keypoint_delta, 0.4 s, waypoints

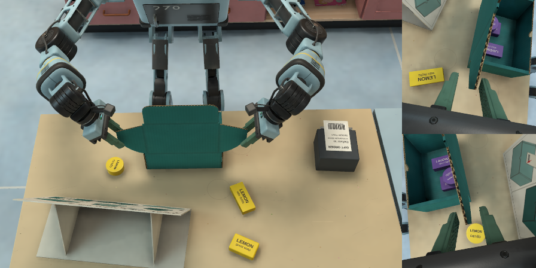R -250 1255 873, 55 84 -1, 0 -1 -100, 34. L 110 1254 873, -55 83 -1, -2 0 100, 34. Base. Camera 1427, -1 82 58, 100 1 0

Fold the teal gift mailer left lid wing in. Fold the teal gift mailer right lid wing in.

R500502499502499467503500535 L499502500500499465499499533 B500500500
